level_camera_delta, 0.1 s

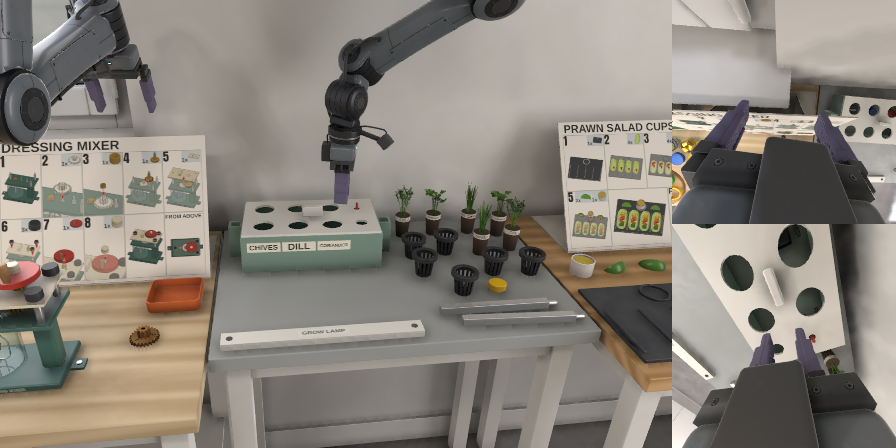R 17 472 1091, -3 100 1, 9 -1 100, 32. L -428 284 1113, 0 94 34, 100 0 0, 94. Base. Camera 617, 0 45 89, 100 -1 0

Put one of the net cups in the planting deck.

R544506495500519503534 L500500500500500500500 B500500500
